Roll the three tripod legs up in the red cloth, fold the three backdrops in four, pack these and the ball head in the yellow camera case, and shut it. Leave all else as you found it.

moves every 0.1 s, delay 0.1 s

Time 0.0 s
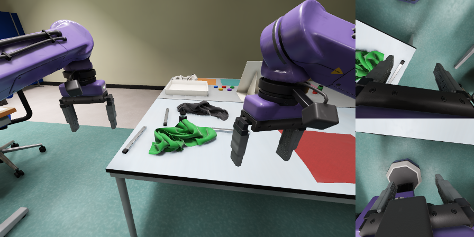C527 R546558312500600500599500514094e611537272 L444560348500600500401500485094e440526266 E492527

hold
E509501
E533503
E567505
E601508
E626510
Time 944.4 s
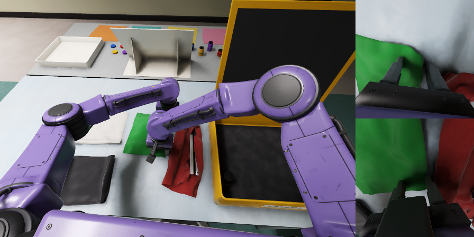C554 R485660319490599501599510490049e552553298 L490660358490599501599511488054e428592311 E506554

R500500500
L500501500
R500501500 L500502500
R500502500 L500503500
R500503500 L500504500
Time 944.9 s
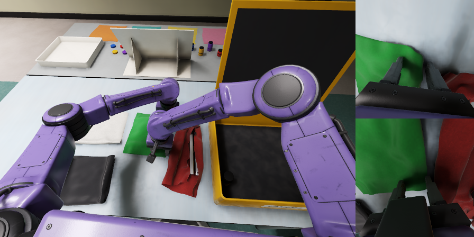C554 R485660319490599501599510490049e552553298 L490661358490599501599511488054e427592311 E506554

R500503500 L500504500
L499505500
R500503500500500500495 L499505500500500500493
L499504500
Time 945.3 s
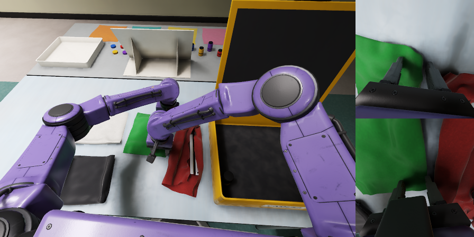C554 R485661319490600501599510490049e552553299 L490661359490599502599510488054e428592311 E506554

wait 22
L499504500
hold
hold
hold
hold
hold
hold
hold
R499503500
hold
hold
hold
hold
hold
hold
hold
hold
R500502500
hold
R500503500
hold
L499503500
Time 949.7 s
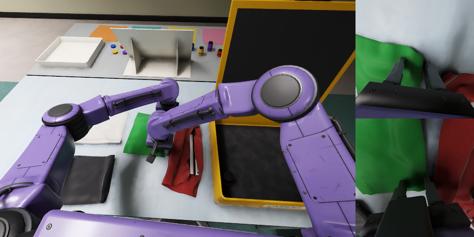C554 R485661319490600501599510490044e552553299 L490661359490600501599510488047e427592311 E506554

hold
L499504500
hold
hold
R499503500500500501494 L499504500500500501494
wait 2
R500502500500500500497
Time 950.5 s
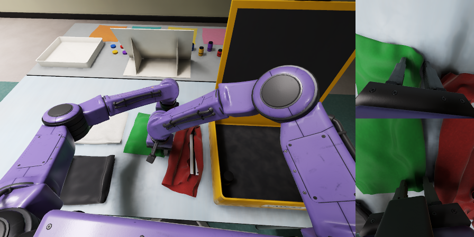C554 R485661319490599501599510490038e552553299 L490661359490600502599510488041e427592311 E506554

L500503501
R500503500
R500503500500500500496 L500504501500500501493
hold
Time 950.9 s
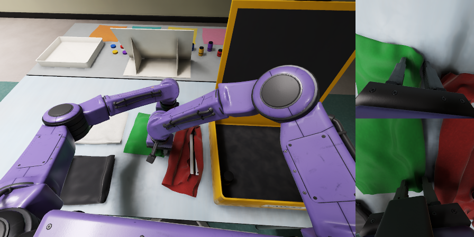C554 R485661319490600501599510490031e552553299 L490661359490600501599510488041e428592311 E506554

L499503501
hold
R499503500500500500494 L500503500500500500494
hold
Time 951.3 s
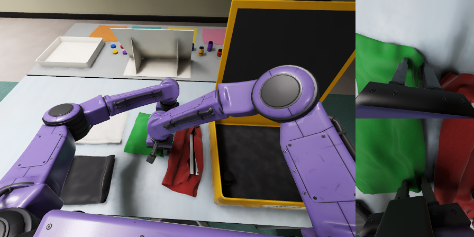C554 R485661319490600501599510490026e552553299 L490661359490599501599510488027e428592311 E506554

R499503500500500500497 L500503500
R500503500
hold
L500504500
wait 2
R500503500499500500503 L500503500
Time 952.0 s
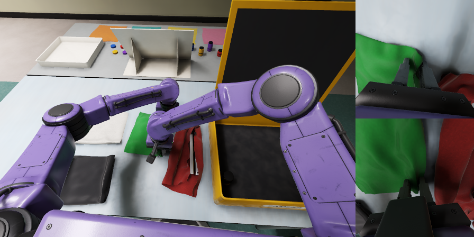C554 R485661319490599502599510490023e552553299 L490661359490599502599510488027e428592311 E506554

hold
R500503500499500500497
hold
L500504500
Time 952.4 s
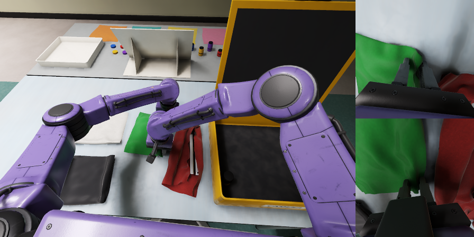C554 R484661319490599501599510490025e552553299 L490661359490599502599510488027e428592311 E506554

hold
L500503500
hold
hold
L500504500
hold
L500503500
hold
hold
R500504500 L500504500
hold
R500503500 L500503500
hold
hold
L500504500
hold
hold
L500503500
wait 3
L500504500
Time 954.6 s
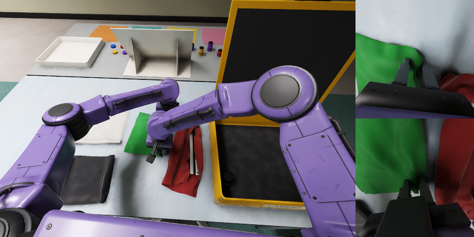C554 R484661319490599501599510490023e552553299 L490661359490599502599510488027e428592311 E506554

hold
L500503500
hold
hold
L500504500
hold
hold
L500503500
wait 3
L500504500
hold
L500503500
hold
R500503500500500500496 L500503500500500500493
hold
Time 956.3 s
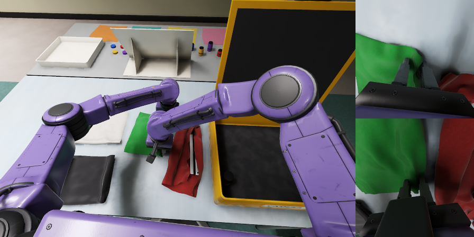C554 R484661319490599501599510490023e552553299 L490661359490599502599510488027e428592311 E506554

R500503500500500500496
R500503500500500500497 L500504500
hold
L500503500
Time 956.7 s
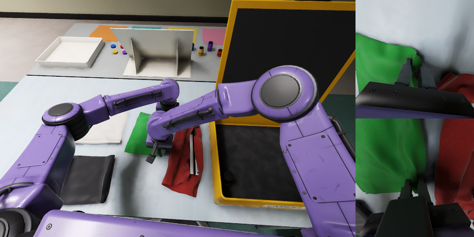C554 R484661319490599501599510490017e552553299 L490661359490599502599510488021e427592311 E506554

R501503500500500500495 L500503500499500500493
hold
hold
hold
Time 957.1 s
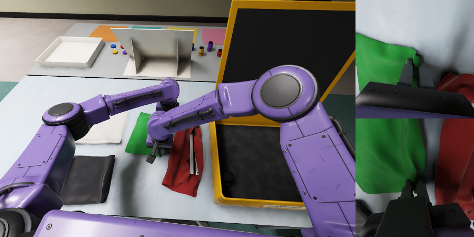C554 R484661319489599502599511490014e552553299 L490661359489599501599511488016e428592311 E506554

R501504500499500500494 L500504500500500500493
hold
R501503500499500499494 L500503500500500500494
R501503500500500499494 L500503500499500500493
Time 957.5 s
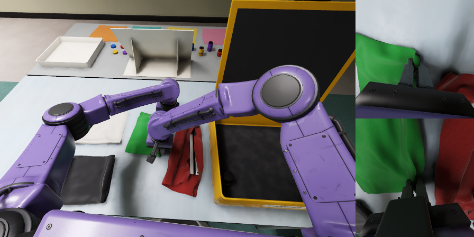C554 R484661319489599502599511490012e552553299 L490661359489599502599511488013e428592312 E506554

R500503500500500499495 L500504501499500500494
R500504500500500500495 L500504501499500500495
R500504500500500500495 L500504500500500500495
R501503500
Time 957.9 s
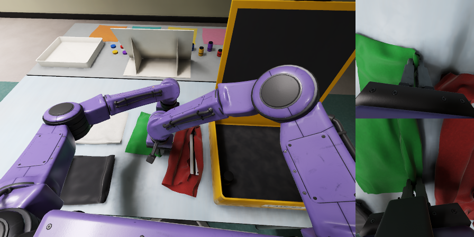C554 R484661319490599502599511490010e552553299 L490661359489599501599511488011e428592312 E506554

hold
hold
L500503501
hold
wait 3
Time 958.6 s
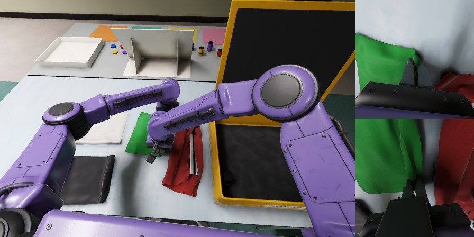C554 R484661319489599502599511490010e552553299 L490661359489599502599511488011e428592312 E506554

R500502500 L500502500
R500500500 L499501500
R500496501 L499497500
R499491501 L498492500
R497484501499499499500 L497484500500500499500
R495477500 L494477499500499499500
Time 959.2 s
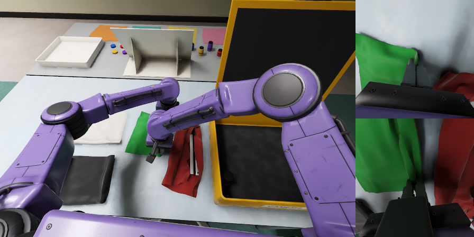C554 R484659319490599502599510490010e552552298 L490659358489599502599511488007e427591311 E506554

R490469500499498498500 L489469500499498498500e485486499
R486463500500498498500 L484462500499497498500e480484497
R482457500500497497500 L480457500499497497500e477483496
R482455499500496497500 L478454500500497497500
